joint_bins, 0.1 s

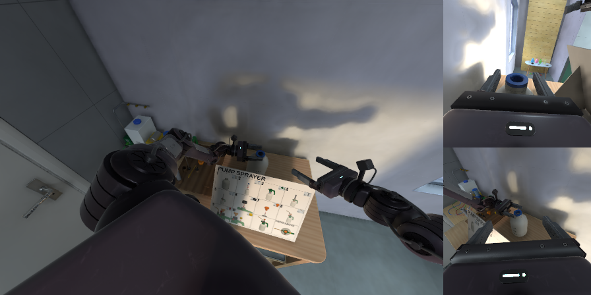R joints 96 35 -122 101 6 10 -94, 539 81 368, 25 89 -38, 96 -27 0, 110. L joints 43 46 -104 44 64 42 -80, 593 299 203, 66 -75 0, -75 -66 0, 70. Torso joints 938. Base. Head 48 48. Camera 109 61 807, 44 50 -75, 75 -67 0

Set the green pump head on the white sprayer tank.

128 128 128 128 128 128 128 255 132 132 124 135 127 125 126 163 128 128 128 128 128 128
